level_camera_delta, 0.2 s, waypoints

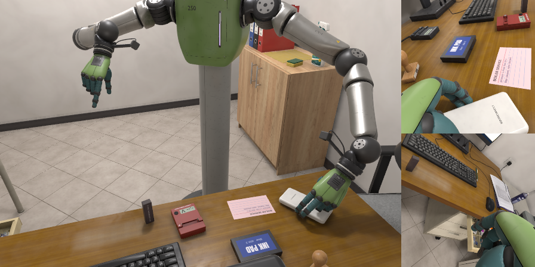R -343 374 900, -14 99 1, -13 -1 -99, 72, tips 15 -12 123, 15 106 123, 6 43 74, -10 40 66, -21 39 59. L 294 613 625, -31 92 25, 65 1 76, 66, tips 14 -6 124, 23 -86 126, 7 -86 125, -10 -43 56, -22 -41 51. Camera 631, -1 50 86, 100 3 0

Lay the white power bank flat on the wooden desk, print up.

R500500500500500500499t500500501i500500500m500500500r500500499l500500500 L500489500500500500503t500501500i500497500m500499500r500500500l500500500
